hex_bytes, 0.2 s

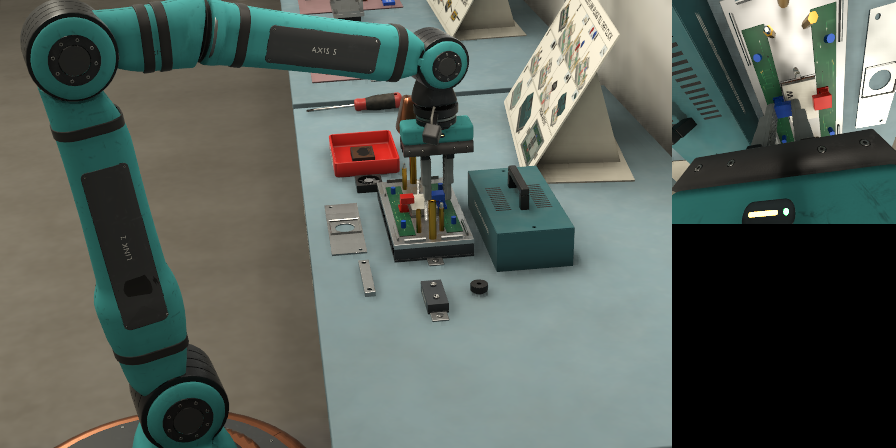R 126 724 1606, 0 100 0, -100 0 -7, 21. Base. Camera 782, -2 43 90, 100 5 0

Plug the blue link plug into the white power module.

801804832800800800FFF800800800
